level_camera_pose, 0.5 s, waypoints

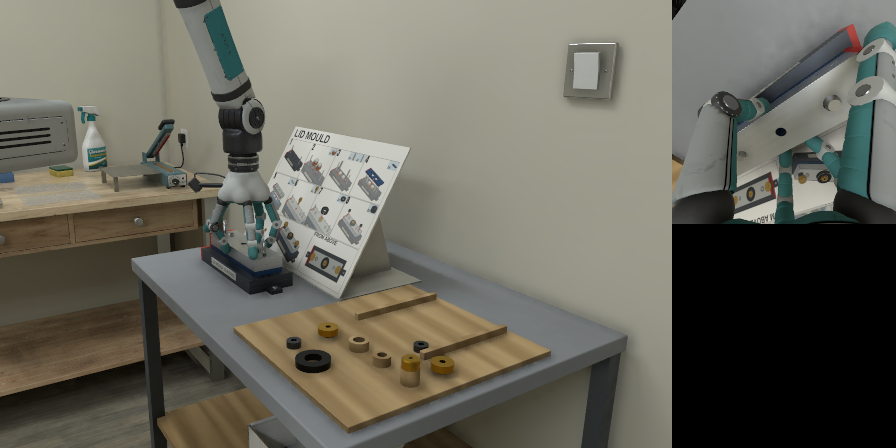R -178 354 1162, 0 100 -1, 84 0 55, 60, tips 0 -41 147, 110 -37 131, 19 31 146, -20 31 146, -111 -36 131. Base. Camera 413, 0 26 97, 100 -1 0
R456588541500600499584500555060t500500500i500500500m500500500r500500500l500500500 B500500500

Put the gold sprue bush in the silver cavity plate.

R459574534500600500584500555074t500496500i502500498m507506500r494505500
